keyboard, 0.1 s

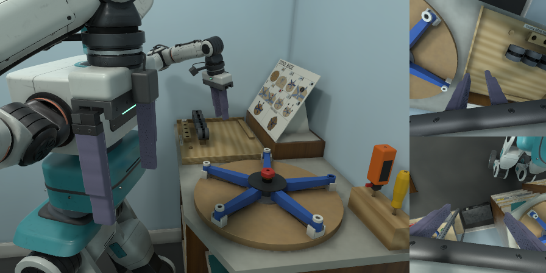R -104 227 367, 0 100 0, 22 0 98, 128. L 67 379 1111, 16 98 9, -54 1 84, 35. Base. Camera 1350, 0 39 92, 100 0 0

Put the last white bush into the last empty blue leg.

L> a13 r4 w26 q4
